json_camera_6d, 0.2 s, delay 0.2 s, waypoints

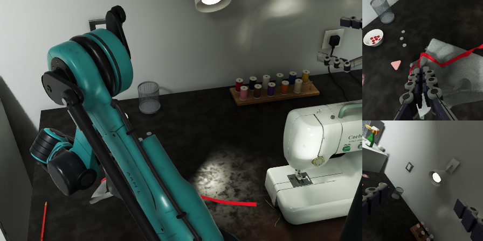R 365 -203 1014, -76 -33 55, 57 -75 34, 116. L -198 105 1144, 36 19 91, 87 30 -40, 2. Camera 1709, -2 -78 -63
{"right": {"position": [0.365, -0.203, 1.014], "rotation": [-0.298, -0.577, -0.760, 0.573, -0.745, 0.341], "gripper": 0.116}, "left": {"position": [-0.198, 0.105, 1.144], "rotation": [0.346, -0.937, 0.053, 0.866, 0.297, -0.403], "gripper": 0.002}}

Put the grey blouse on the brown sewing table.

{"right": {"position": [0.365, -0.203, 1.014], "rotation": [-0.298, -0.576, -0.761, 0.574, -0.745, 0.340], "gripper": 0.116}, "left": {"position": [-0.267, 0.179, 1.165], "rotation": [0.342, -0.937, 0.063, 0.872, 0.292, -0.393], "gripper": 0.000}}
